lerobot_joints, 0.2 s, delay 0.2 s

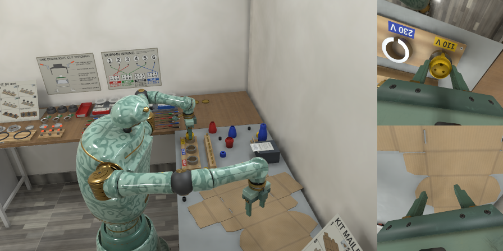R joints 114 5 -109 38 -103 105 -139, 682 -117 110, 0 0 -100, 68 73 0, 66. L joints 100 117 -90 129 122 -104 63, 280 502 62, 0 -1 -100, -33 94 0, 49. Torso joints 208. Base. Camera 658 -1069 1045, -20 84 -49, 98 20 -6
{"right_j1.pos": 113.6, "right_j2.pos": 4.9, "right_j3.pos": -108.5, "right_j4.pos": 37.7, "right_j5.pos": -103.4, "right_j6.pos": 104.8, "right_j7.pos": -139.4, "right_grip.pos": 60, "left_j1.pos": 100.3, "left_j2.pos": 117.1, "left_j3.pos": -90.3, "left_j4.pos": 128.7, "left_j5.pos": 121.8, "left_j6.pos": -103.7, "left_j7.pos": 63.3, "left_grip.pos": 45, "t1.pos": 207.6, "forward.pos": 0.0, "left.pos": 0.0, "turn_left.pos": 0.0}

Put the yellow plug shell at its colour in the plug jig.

{"right_j1.pos": 113.6, "right_j2.pos": 4.9, "right_j3.pos": -108.5, "right_j4.pos": 37.8, "right_j5.pos": -103.4, "right_j6.pos": 104.8, "right_j7.pos": -139.4, "right_grip.pos": 60, "left_j1.pos": 100.3, "left_j2.pos": 117.1, "left_j3.pos": -91.2, "left_j4.pos": 128.8, "left_j5.pos": 120.6, "left_j6.pos": -102.7, "left_j7.pos": 62.8, "left_grip.pos": 55, "t1.pos": 207.6, "forward.pos": 0.0, "left.pos": -0.2, "turn_left.pos": 0.0}
